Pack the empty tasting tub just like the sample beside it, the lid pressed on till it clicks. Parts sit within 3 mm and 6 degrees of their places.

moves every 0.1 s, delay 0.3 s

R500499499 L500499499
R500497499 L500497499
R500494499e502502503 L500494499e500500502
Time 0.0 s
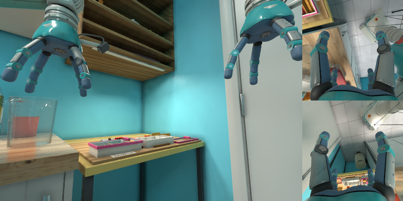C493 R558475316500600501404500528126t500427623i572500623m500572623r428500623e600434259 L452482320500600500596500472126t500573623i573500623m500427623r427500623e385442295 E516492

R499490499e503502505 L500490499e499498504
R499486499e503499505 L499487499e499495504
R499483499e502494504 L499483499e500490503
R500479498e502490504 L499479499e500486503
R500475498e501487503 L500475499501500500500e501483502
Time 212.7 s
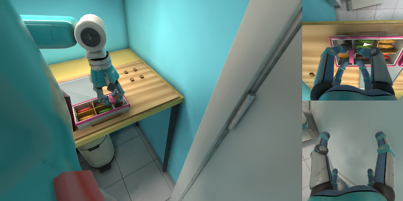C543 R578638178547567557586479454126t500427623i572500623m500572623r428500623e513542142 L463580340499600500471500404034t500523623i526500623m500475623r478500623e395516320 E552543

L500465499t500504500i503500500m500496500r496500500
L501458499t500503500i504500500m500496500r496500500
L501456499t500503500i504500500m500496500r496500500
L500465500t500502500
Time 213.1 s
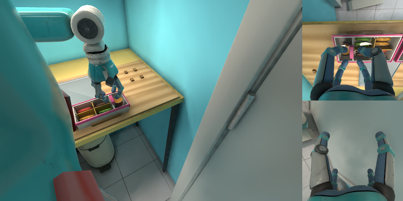C543 R578638178547567557586479454126t500427623i572500623m500572623r428500623e513542142 L463574340499600500471500404038t500526623i526500623m500475623r475500623e394513321 E552543

L500477500t500502500i502500500r498500500
L500488500t500501500
hold
hold
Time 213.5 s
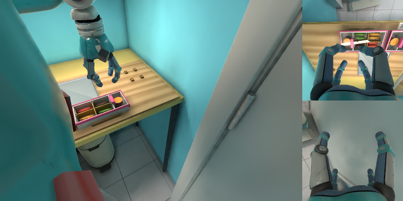C543 R578638178547567557586479454126t500427623i572500623m500572623r428500623e513542142 L463557340499600501472500404045t500529623i529500623m500471623r471500623e393507325 E552543

hold
hold
hold
hold
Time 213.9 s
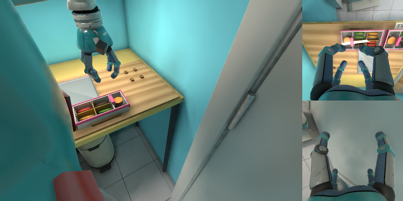C543 R578638178547567557586479454126t500427623i572500623m500572623r428500623e513542142 L463555340499600500472500404047t500530623i530500623m500470623r470500623e393506326 E552543

hold
hold
hold
hold
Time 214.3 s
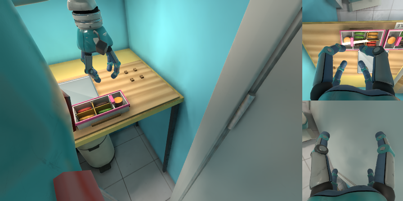C543 R578638178547567557586479454126t500427623i572500623m500572623r428500623e513542142 L463555340499600500472500404047t500530623i530500623m500470623r470500623e393506326 E552543

hold
hold
hold
hold
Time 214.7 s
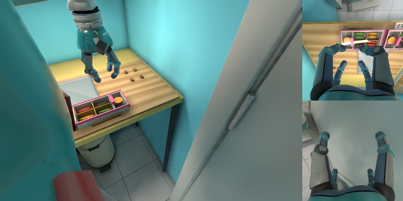C543 R578638178547567557586479454126t500427623i572500623m500572623r428500623e513542142 L463555340499600500472500404047t500530623i530500623m500470623r470500623e393506326 E552543

done
